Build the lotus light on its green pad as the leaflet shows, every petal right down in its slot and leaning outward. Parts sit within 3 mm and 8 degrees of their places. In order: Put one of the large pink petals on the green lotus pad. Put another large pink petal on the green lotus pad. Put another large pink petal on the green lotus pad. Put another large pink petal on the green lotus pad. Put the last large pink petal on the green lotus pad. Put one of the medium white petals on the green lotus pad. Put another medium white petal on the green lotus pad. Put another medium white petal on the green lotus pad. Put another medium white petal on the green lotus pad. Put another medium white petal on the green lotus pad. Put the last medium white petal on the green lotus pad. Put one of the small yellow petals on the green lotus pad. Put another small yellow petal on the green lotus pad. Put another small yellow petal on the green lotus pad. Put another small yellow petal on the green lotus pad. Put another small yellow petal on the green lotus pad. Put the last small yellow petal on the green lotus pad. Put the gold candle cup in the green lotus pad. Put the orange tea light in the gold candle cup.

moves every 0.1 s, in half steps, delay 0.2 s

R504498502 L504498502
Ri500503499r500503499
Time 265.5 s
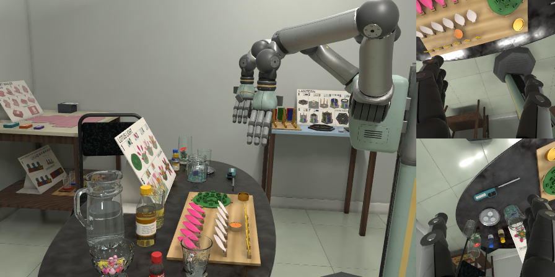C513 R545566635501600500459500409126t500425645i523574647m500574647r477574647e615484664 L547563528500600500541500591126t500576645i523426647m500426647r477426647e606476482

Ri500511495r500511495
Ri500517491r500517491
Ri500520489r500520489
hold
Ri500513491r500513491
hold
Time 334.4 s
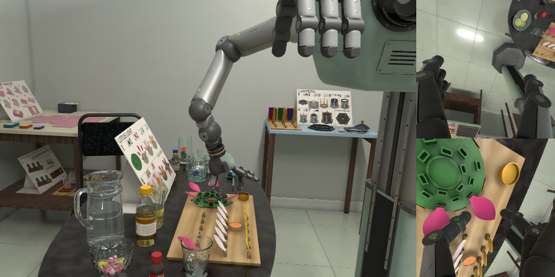C513 R525617547535593512589463525048t500466645i523602630m500532647r477598633e521495582 L525498354500600500489500599126t500576645i523426647m500426647r477426647e599411345

R471484429508568521500
R469494421507574521500e489508486
R468498419504578520500
R466498417502580518500
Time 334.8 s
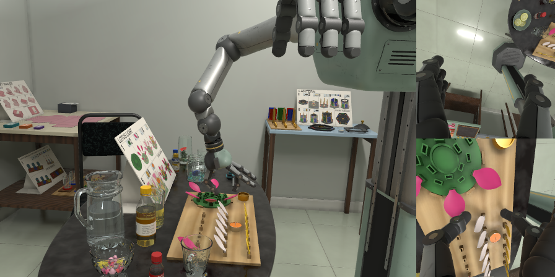C513 R519612533526596504595475483048t500466645i523602629m500532647r477598633e521495583 L525498354500600500489500599126t500576645i523426647m500426647r477426647e599411345

R466498417499582516500
R468498419497580513500
R468498417494580511500
R466500417492582510500
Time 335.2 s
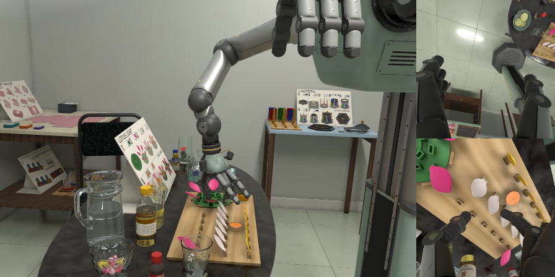C513 R511612515513599494571486431048t500466645i523602629m500532647r477598633e519499579 L525498354500600500489500599126t500576645i523426647m500426647r477426647e599411345

R467500419490582508500e492528471
R467498419487582505500e492528471
R467498419484580503500e496532470
R467500419482578502500e500536469
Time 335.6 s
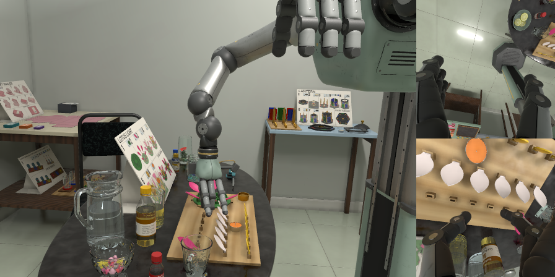C513 R503612496500599484518484403048t500466645i523602629m500532647r477598633e517505573 L525498354500600500489500599126t500576645i523426647m500426647r477426647e599411345

R469500421480576502500e504538469
R471502429480570500500r500502498e506538470
R477508438479560498500e509538474
R483514457484544499500r500505496e510532479
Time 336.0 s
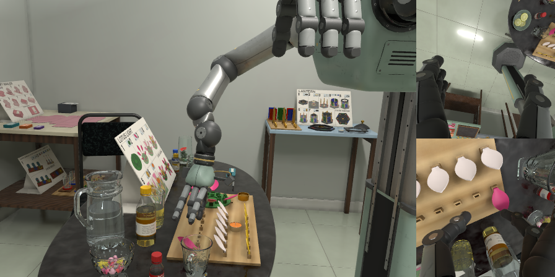C513 R495612478487596475462472412048t500466645i523602629m500532647r477598633e517513566 L525498354500600500489500599126t500576645i523426647m500426647r477426647e599411345

R490518473490528500500
R496516489494512499500
R499512496498504500500
R500506502
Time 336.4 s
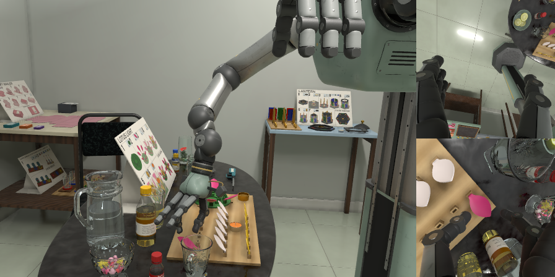C513 R491616469481594470438465430048t500466645i523602629m500532647r477600632e518520561 L525498354500600500489500599126t500576645i523426647m500426647r477426647e599411345

R502502502
hold
hold
hold
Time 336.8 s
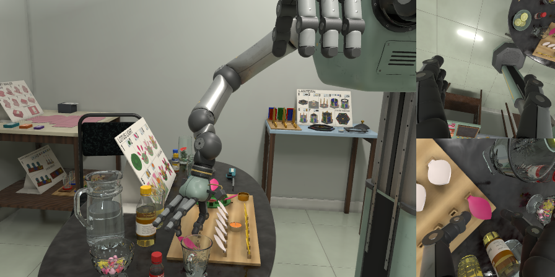C513 R491617468480593470438465430048t500466645i523602629m500532647r477602630e519521560 L525498354500600500489500599126t500576645i523426647m500426647r477426647e599411345

R502512502
R502526502
R502528502
R502522502
R502516502
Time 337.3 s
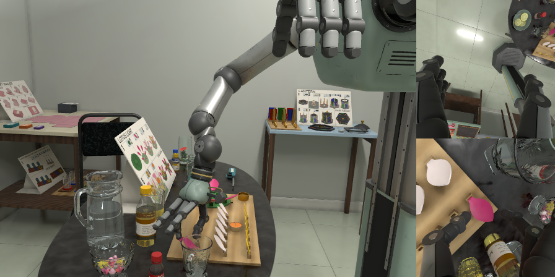C513 R491620469480593470438465430048t500466645i523602629m500532647r477602630e520522559 L525498354500600500489500599126t500576645i523426647m500426647r477426647e599411345

R502508502
R500504502
hold
hold
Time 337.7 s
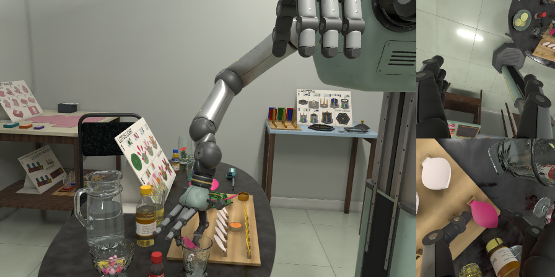C513 R491624468480593470438465430048t500466645i523602629m500532647r477602630e520524558 L525498354500600500489500599126t500576645i523426647m500426647r477426647e599411345

hold
Rt500503500m500496500
R500496502t500505500m500495500
Rm500495500
Rt500505500m500494500
Rt500505500m500494500
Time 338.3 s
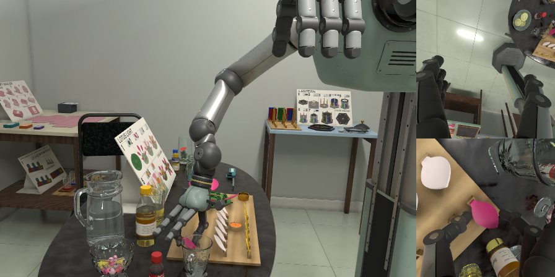C513 R491624468480593470438465430043t500469645i523602629m500529647r477602630e520524558 L525498354500600500489500599126t500576645i523426647m500426647r477426647e599411345

Rt500501500m500497499
Rt500502499i500497503m500496498r500499501
Ri500496504r500498502
Rt500504499i500495504m500495499r500497503
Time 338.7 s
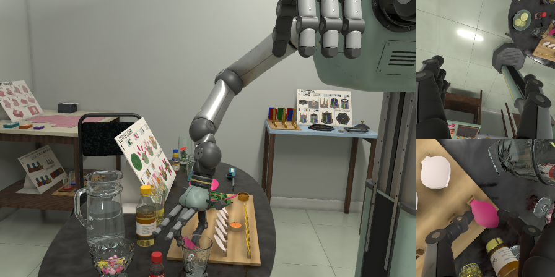C513 R491624469480593470438465430039t500471645i523602629m500527647r477602630e520524558 L525498354500600500489500599126t500576645i523426647m500426647r477426647e599411345

Ri500495504
hold
Ri500496503r500498501
hold
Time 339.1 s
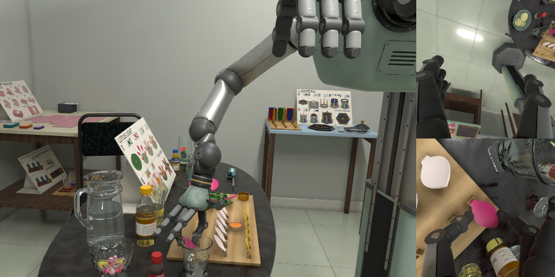C513 R491624469480593470438465430037t500471645i523597634m500526646r477599633e520524558 L525498354500600500489500599126t500576645i523426647m500426647r477426647e599411345

Rr500498501
Rr500496503
R502496502
R502494502
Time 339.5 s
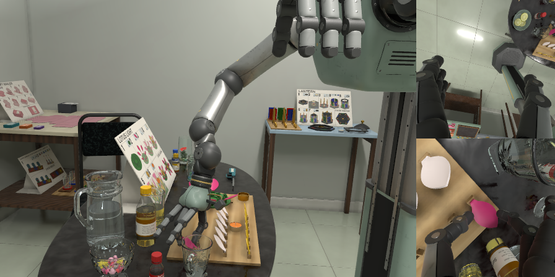C513 R491624469480593470438465430037t500471645i523594636m500526646r477596634e520524558 L525498354500600500489500599126t500576645i523426647m500426647r477426647e599411345

R500490502
R500484502
R500482500
R502482500
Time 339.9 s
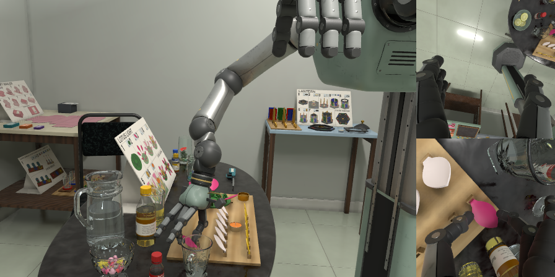C513 R491623469480593470438465430037t500471645i523594636m500526646r477593637e520523559 L525498354500600500489500599126t500576645i523426647m500426647r477426647e599411345

R503476505502496502500
R505466513505488503500e488476511
R512460526509476506500e485466517
R517460543516458509500e485460526
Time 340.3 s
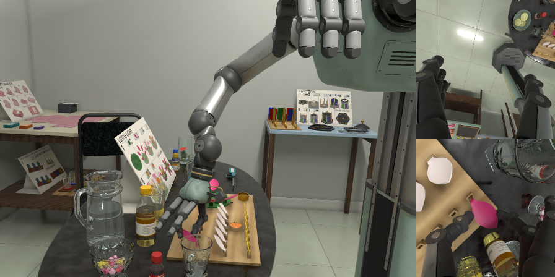C513 R491618469480594471440465428037t500471645i523594636m500526646r477593637e520522560 L525498354500600500489500599126t500576645i523426647m500426647r477426647e599411345

R523470559522442510500e487458527
R527484570527430511500e491460526
R530494575529424512500e493462526
R530498575529422510500e495464526
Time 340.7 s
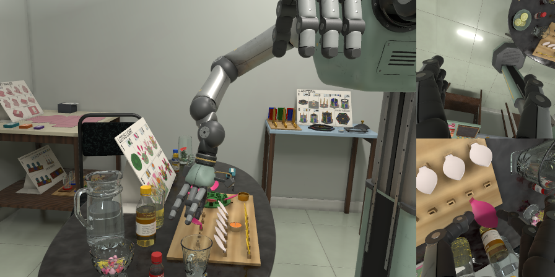C513 R495611479483596477472473408036t500472645i523594636m500526646r477593637e517513565 L525498354500600500489500599126t500576645i523426647m500426647r477426647e599411345

R528498576528422506500e499468523
R531500577528422504500e501468522
R531500577527420500500
R528500576526420499500
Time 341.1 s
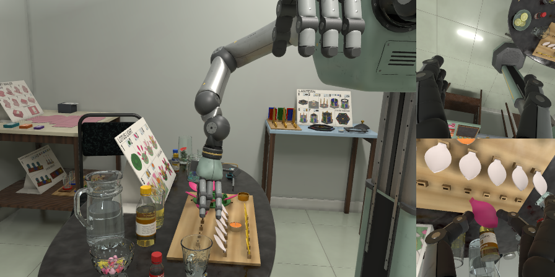C513 R501610496486598488530493405036t500472645i523594636m500526646r477593637e516505572 L525498354500600500489500599126t500576645i523426647m500426647r477426647e599411345

R530500575524420497500
R530500575523420495500
R530498575523418493500e504474518
R530498575521418492500e504470518
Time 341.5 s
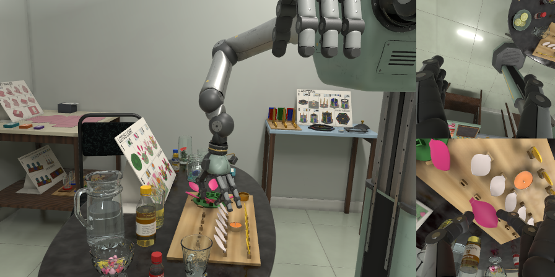C513 R507611513491600499579507439036t500472645i523594636m500526646r477593637e518499577 L525498354500600500489500599126t500576645i523426647m500426647r477426647e599411345

R529500578520420490500
R530500575519420486500
R530500575519420484500
R530500575519420482500e521494524
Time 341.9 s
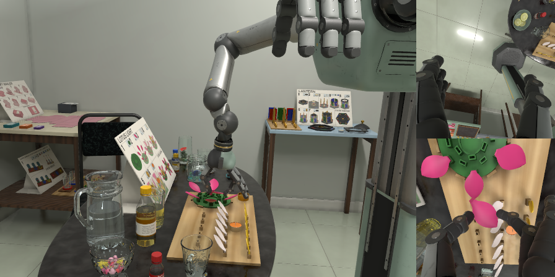C513 R514611530495599510600505497036t500472645i523594636m500526646r477593637e520493582 L525498354500600500489500599126t500576645i523426647m500426647r477426647e599411345

R530498575518420480500e523498522
R530500575518420478500e530504526
R528500574515422476500
R530500575515424472500e532502526
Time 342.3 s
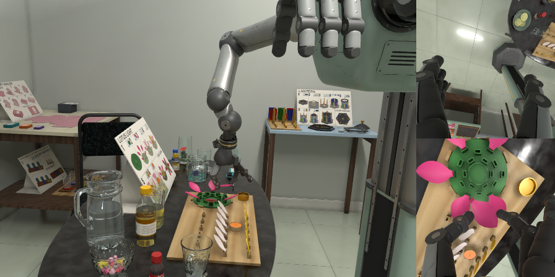C513 R520611547500598522583488555036t500472645i523594636m500526646r477593637e524491587 L525498354500600500489500599126t500576645i523426647m500426647r477426647e599411345

R527506568513430473500
R525518560511438475500
R518524547508452482500e516514507
R510526529506472489500e513520503
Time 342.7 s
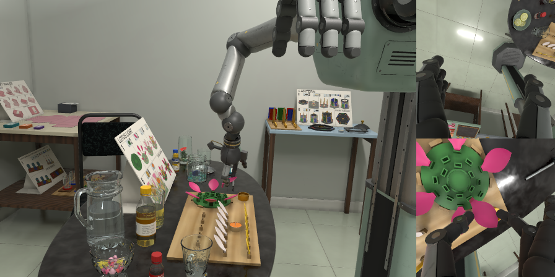C513 R526612562504595532538469587036t500472645i523594636m500526646r477593637e531492593 L525498354500600500489500599126t500576645i523426647m500426647r477426647e599411345

R509522514503484493500
R503514503
R502506500
hold
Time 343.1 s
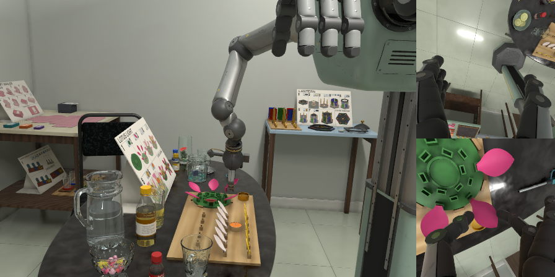C513 R528617568505593536517464592036t500472645i523594636m500526646r477593637e533495593 L525498354500600500489500599126t500576645i523426647m500426647r477426647e599411345

R502500500
hold
hold
R500504500502502498500
R498510498503502495500
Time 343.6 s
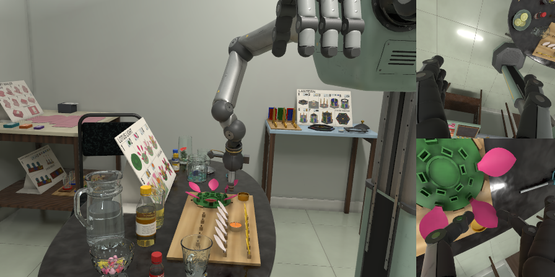C513 R528618568505593536517464592036t500472645i523594636m500526646r477593637e533495593 L525498354500600500489500599126t500576645i523426647m500426647r477426647e599411345

R498510498
R502506500
R502504502
R502504502
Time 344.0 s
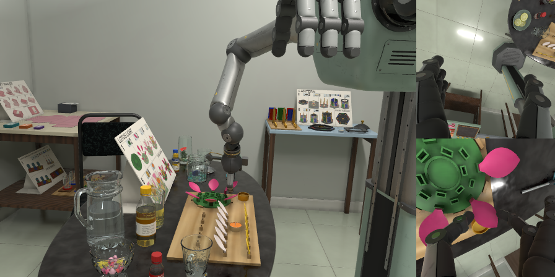C513 R528620568507593537517463591036t500472645i523594636m500525646r477593637e531497591 L525498354500600500489500599126t500576645i523426647m500426647r477426647e599411345

hold
R502500500
hold
hold
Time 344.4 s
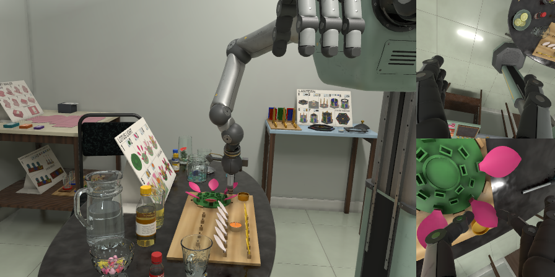C513 R528621568507593537517463591036t500472645i523594636m500525646r477593637e531497591 L525498354500600500489500599126t500576645i523426647m500426647r477426647e599411345

R500504500
R500508500
R502510500
R502508500
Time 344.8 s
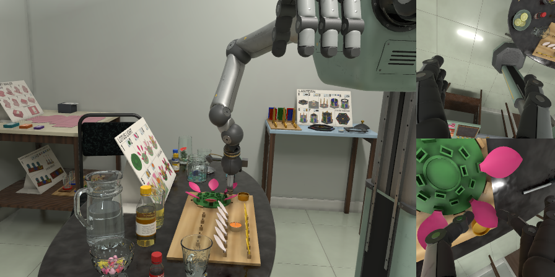C513 R528621568507593537517463591036t500472645i523594636m500525646r477593637e531498590 L525498354500600500489500599126t500576645i523426647m500426647r477426647e599411345

R502504500
hold
R500500500
hold
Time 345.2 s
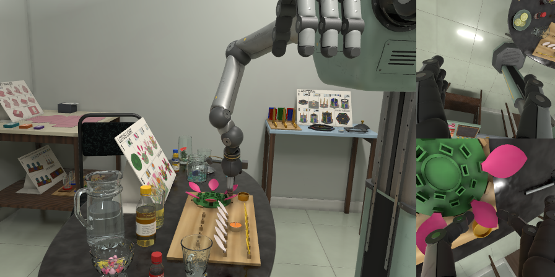C513 R528623568507593537517463591036t500472645i523594636m500525646r477593637e531499590 L525498354500600500489500599126t500576645i523426647m500426647r477426647e599411345

Rm500498500
Rt500501500m500499500
Rt500499500m500501500
hold
Rt500498500
Rt500498500m500501500
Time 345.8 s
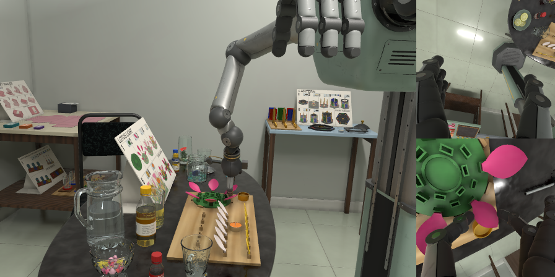C513 R528623568507593537517463591037t500472645i523594636m500527647r477593637e531499589 L525498354500600500489500599126t500576645i523426647m500426647r477426647e599411345

Rt500496500m500503500
Rt500495500m500504500
Rt500496500i500501499m500504500r500501499
Rt500498500i500505496m500503500r500505496
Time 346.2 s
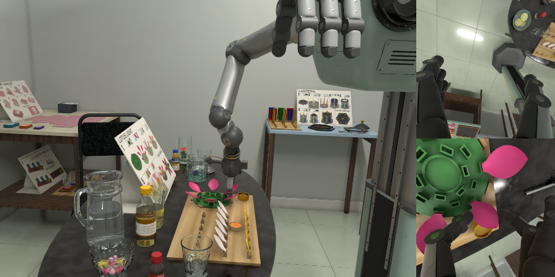C513 R528623568507593537517463591041t500470645i523594636m500528647r477593637e531499589 L525498354500600500489500599126t500576645i523426647m500426647r477426647e599411345

Ri500507495r500507494
Ri500507495r500508494
R502498502t500499500i500505496
R502490502r500503497
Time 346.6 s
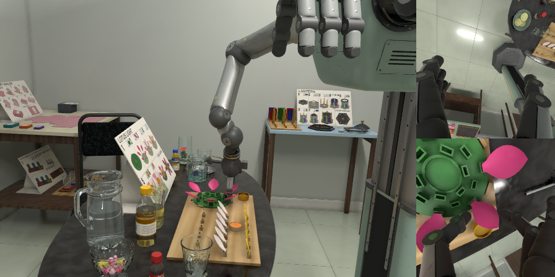C513 R528623568507593537517463591047t500467645i523597634m500532647r477596634e531499589 L525498354500600500489500599126t500576645i523426647m500426647r477426647e599411345

R502482500r500501499
R498470492500506502500i500501499
R497462484499516504500
R491464469494532509500
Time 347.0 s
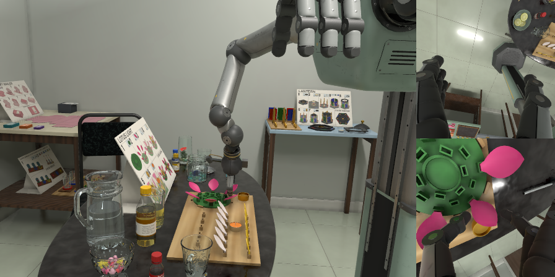C513 R528621568507593537517463591048t500466645i523602630m500532647r477601630e531498590 L525498354500600500489500599126t500576645i523426647m500426647r477426647e599411345

R486468452490548512500
R482480432489564515500i500502498
R477492421487576515500
R474498418486582513500e477510478
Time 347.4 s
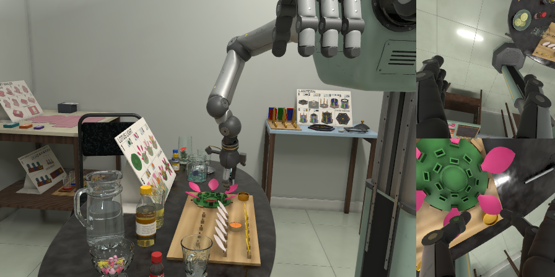C513 R526614561509595531540468586048t500466645i523601631m500532647r477603629e531495592 L525498354500600500489500599126t500576645i523426647m500426647r477426647e599411345

R474498418488584511500
R474498418490584508500
R477500421491580504500
R480502433492570502500
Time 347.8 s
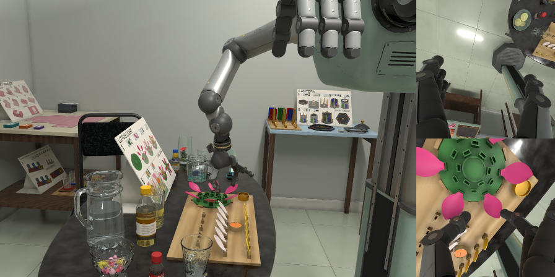C513 R520613543514598516585480549048t500466645i523601631m500532647r477603629e527497587 L525498354500600500489500599126t500576645i523426647m500426647r477426647e599411345

R486502446492558502500
R494506462494540501500
R502510479498520498500
R505510493500508498500
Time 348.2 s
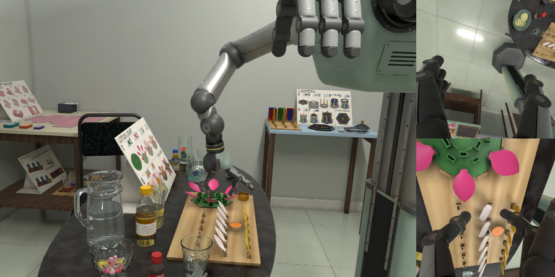C513 R515613527517599502599483500048t500466645i523601631m500532647r477603629e525501584 L525498354500600500489500599126t500576645i523426647m500426647r477426647e599411345

R504506499
R504504501
hold
hold
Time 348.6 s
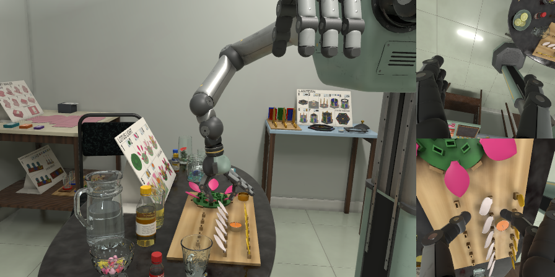C513 R515615524518598499598482490048t500466645i523601631m500532647r477603629e524503582 L525498354500600500489500599126t500576645i523426647m500426647r477426647e599411345

hold
Rt500498500m500497501
Rm500493499
hold
Rm500493499
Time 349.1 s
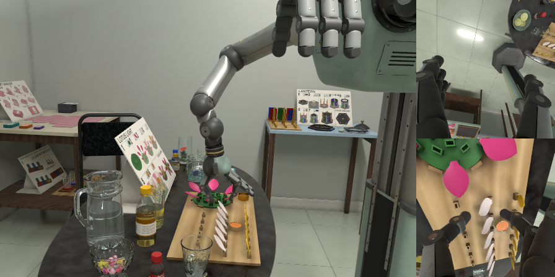C513 R516616524518598499598482490048t500465644i523601631m500531647r477603629e524503582 L525498354500600500489500599126t500576645i523426647m500426647r477426647e599411345

Rm500493498
Rm500493498
Rm500493498
Rm500493498
